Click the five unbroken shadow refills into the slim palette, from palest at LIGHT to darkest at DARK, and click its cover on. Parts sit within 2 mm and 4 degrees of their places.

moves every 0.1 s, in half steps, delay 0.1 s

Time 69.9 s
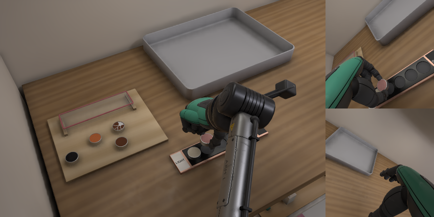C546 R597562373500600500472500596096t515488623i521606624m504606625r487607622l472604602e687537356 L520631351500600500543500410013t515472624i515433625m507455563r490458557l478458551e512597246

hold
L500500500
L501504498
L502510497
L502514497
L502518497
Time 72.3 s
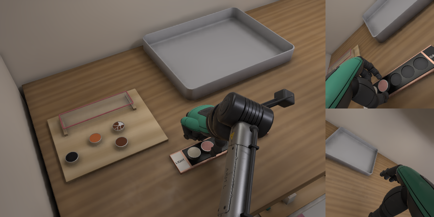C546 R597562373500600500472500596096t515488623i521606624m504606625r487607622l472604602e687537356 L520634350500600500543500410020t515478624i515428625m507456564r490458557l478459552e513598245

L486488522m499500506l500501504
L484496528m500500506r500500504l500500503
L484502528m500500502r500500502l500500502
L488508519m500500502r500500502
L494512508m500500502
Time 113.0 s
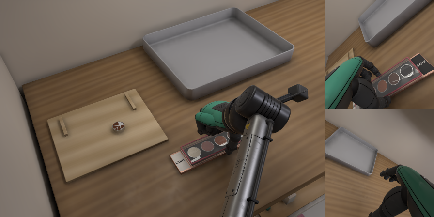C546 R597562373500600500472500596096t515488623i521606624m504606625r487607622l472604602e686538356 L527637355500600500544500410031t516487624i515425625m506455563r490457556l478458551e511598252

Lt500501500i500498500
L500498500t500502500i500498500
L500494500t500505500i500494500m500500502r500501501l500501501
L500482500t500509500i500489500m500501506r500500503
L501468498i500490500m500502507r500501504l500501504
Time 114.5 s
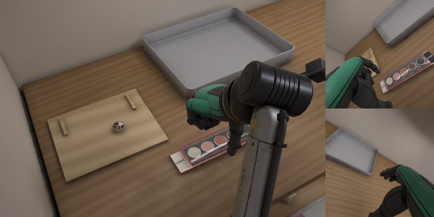C546 R597562373500600500472500596096t515488623i521606624m504606625r487607622l472604602e687538356 L521610336500600501544501410047t515496624i516411625m506456574r490460566l478461560e516611246

L497494490
hold
hold
hold
hold
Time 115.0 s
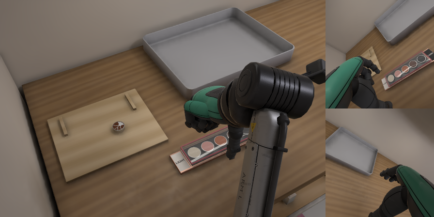C546 R597562373500600500472500596096t515488623i521606624m504606625r487607622l472604602e687538356 L521609334500600500544500410047t515496624i516411625m506456574r490460566l478461560e516611246

hold
hold
hold
hold
hold
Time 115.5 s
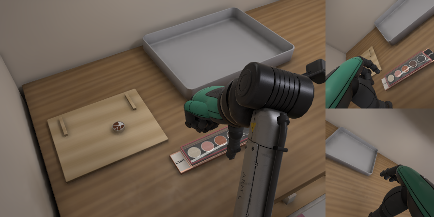C546 R597562373500600500472500596096t515488623i521606624m504606625r487607622l472604602e687538356 L521609334500600500544500410047t515496624i516411625m506456574r490460566l478461560e516611246

done
